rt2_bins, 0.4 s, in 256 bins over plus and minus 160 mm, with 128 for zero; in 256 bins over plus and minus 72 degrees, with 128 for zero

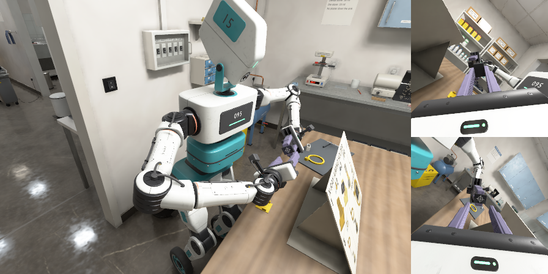R 370 45 192, -18 98 -10, 74 21 64, 58. L 345 92 201, 30 -93 20, -65 -4 76, 30. Base. Camera 612 -618 640, -63 60 -50, 68 74 3

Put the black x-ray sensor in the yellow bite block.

0 125 145 126 128 128 128 140 128 128 128 128 128 128 255 128 128 128
